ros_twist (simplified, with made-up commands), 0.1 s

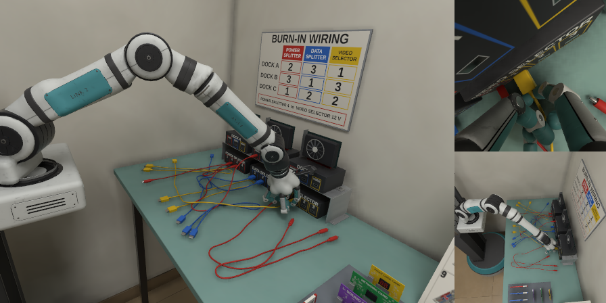R 764 -254 825, 48 0 -88, -88 -1 -48, 38, tips 0 28 100, 9 7 145, 16 22 108, -16 22 108, -9 6 144. Base. Camera 111 -751 1305, 56 75 -36, 81 -58 6

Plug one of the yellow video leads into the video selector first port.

twist: {linear: {x: -0.051, y: -0.001, z: -0.015}, angular: {x: 0.00, y: 0.00, z: 0.00}}
gripper: {position: 0.039}
thumb: {thumb_x: 0.000, thumb_y: 0.000, thumb_z: 0.000}
index: {index_x: 0.000, index_y: 0.000, index_z: 0.000}
middle: {middle_x: 0.000, middle_y: 0.000, middle_z: 0.000}
ring: {ring_x: 0.000, ring_y: 0.000, ring_z: 0.000}
little: {little_x: 0.000, little_y: 0.000, little_z: 0.000}
cmd_vel: {linear: {x: 0.003, y: 0.000}, angular: {z: 0.01}}
